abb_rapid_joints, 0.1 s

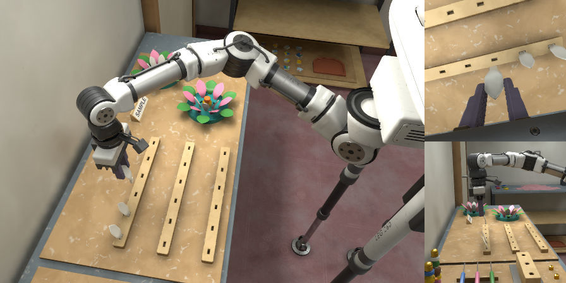R joints 25 109 -95 75 112 -92 49, 812 134 945, -6 -1 -100, 0 100 -1, 25. Torso joints 567. Base. Camera 534 580 1652, 7 -63 -77, -99 -16 4
MoveAbsJ [25.4,108.6,-95.4,75.4,111.7,-92.3,49.3], vmax, fine, tool0;
g_MoveTo 25.2;
Set_torso [566.8];
Set_base [0.0,0.0,0.0];

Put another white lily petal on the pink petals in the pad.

MoveAbsJ [26.2,108.9,-95.1,76.1,112.1,-92.3,50.5], vmax, fine, tool0;
g_MoveTo 21.5;
